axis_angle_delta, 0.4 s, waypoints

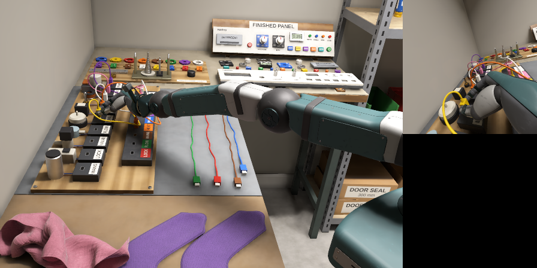R 894 341 63, 44 76 -48, 88 -48 4, 5, tips 16 32 125, 17 58 126, 7 45 63. Base. Camera -165 680 608, 72 -48 -49, -53 -85 6

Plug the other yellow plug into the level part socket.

position: 0.0 -0.1 -0.9; rotation: -0.41 0.49 -0.77 0.2; gripper: 0.0; thumb: 0.0 2.0 -0.6; index: 0.2 -1.9 -0.7; middle: 0.0 0.0 0.0
